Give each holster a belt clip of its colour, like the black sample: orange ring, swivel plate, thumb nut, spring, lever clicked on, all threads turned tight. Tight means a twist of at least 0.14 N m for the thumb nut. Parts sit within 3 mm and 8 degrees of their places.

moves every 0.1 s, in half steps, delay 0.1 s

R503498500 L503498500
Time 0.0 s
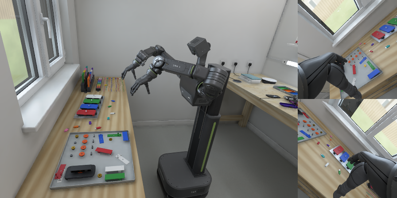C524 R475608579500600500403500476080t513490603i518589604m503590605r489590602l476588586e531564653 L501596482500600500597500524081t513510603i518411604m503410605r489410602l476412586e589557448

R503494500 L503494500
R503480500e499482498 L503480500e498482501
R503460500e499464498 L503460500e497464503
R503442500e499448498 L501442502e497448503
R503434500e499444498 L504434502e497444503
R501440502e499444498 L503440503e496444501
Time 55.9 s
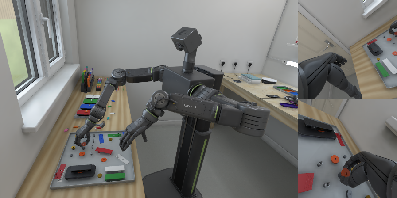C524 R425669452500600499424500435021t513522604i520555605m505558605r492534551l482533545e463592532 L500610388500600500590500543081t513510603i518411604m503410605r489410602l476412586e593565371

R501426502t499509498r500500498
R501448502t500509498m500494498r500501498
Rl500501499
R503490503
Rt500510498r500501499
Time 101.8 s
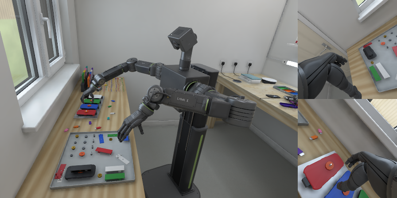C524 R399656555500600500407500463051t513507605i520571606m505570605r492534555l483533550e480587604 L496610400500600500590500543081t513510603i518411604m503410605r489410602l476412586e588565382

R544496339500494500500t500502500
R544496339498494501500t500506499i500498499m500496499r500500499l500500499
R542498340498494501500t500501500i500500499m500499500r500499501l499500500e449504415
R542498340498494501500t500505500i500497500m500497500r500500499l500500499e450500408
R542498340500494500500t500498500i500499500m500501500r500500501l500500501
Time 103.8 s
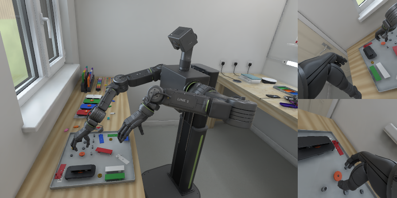C524 R427666439500600501414500450043t513511604i520567605m505567605r492534556l482533550e468598521 L496610399500600500590500543081t513510603i518411604m503410605r489410602l476412586e589565382

hold
hold
hold
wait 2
R500498506
hold
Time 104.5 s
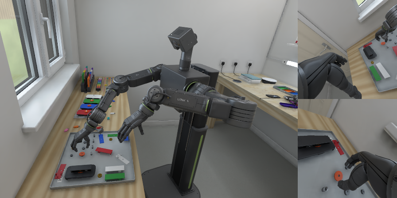C524 R427666439499600500414500450043t513511604i520567605m505567605r492534556l482533550e468599520 L496610399500600500590500543081t513510603i518411604m503410605r489410602l476412586e589565382

R500498506
hold
hold
hold
R501508502
R503518500499500498500
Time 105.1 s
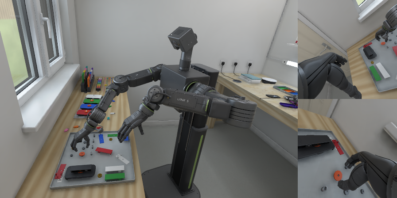C524 R426666439499600500414500450043t513511604i520567605m505567605r492534556l482533550e468599521 L496610399500600500590500543081t513510603i518411604m503410605r489410602l476412586e589565382

R503532500
R503538500
R503538503
R503532503
R501522504500500500500
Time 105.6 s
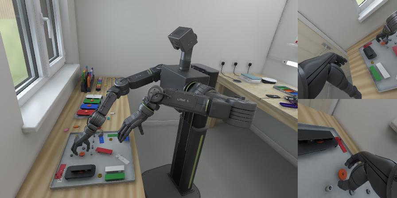C524 R427673439500600500414500450043t513511604i520567605m505567605r492534556l482533550e470603519 L496610399500600500590500543081t513510603i518411604m503410605r489410602l476412586e589565382

R503514503
hold
R501502502
hold
Rt500503500i500498500m500498500
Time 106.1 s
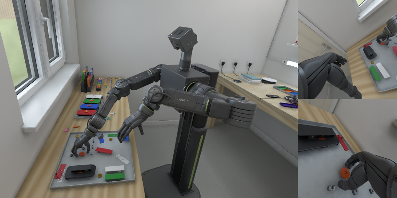C524 R427676439500600500414500450043t513511604i520567605m505567605r492534556l482533550e471605518 L496610399500600500590500543081t513510603i518411604m503410605r489410602l476412586e589565382

Rt500505500i500495500m500495500
hold
Rt500504500i500496500m500495500
Rt500504500i500496500m500496500
Ri500496500m500496500
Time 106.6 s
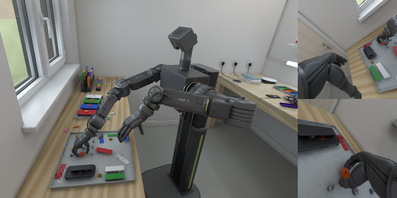C524 R427676439500600500414500450032t513516604i520562605m505561605r492534556l482533550e471605518 L496610399500600500590500543081t513510603i518411604m503410605r489410602l476412586e589565382

Rt499503500i500496500m500496500
Rt499504500i500496500m500496500
Ri500496500m500498500
Rt500499500i500501500m501500500
Rt501504499i500499499m500498499r500500499
Rt501509498i499496499m500495498r500500497l500500498
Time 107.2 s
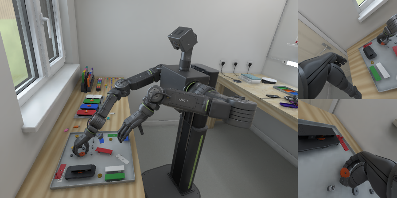C524 R427676439500600500414500450025t512520604i520557605m505558605r492534556l482533550e471605518 L496610399500600500590500543081t513510603i518411604m503410605r489410602l476412586e589565382

Rt501508499m500496499l501500498
R503492503t500507499m500496499r500500498l501501498
R503486503r500500498l501501498
R503474503r500500498
R503462503r499500498l500500498
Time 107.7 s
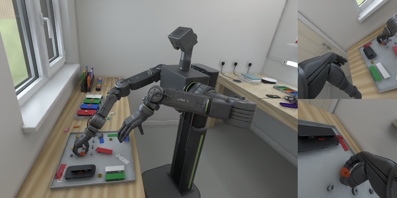C524 R427675439500600500414500450023t513521604i520557605m505558605r492534552l483534547e471605518 L496610399500600500590500543081t513510603i518411604m503410605r489410602l476412586e589565382

R501442504e484464509
R501428504r500500498l500500498
R501420504
R503424503
R503446503r500501498l500501499
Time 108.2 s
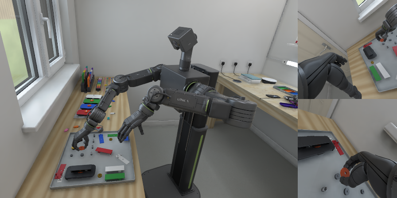C524 R427664439500600500414500450023t513521604i520557605m505557605r492534549l482534544e467598521 L496610399500600500590500543081t513510603i518411604m503410605r489410602l476412586e589565382

hold
hold
hold
Rt499507498r499501499
hold
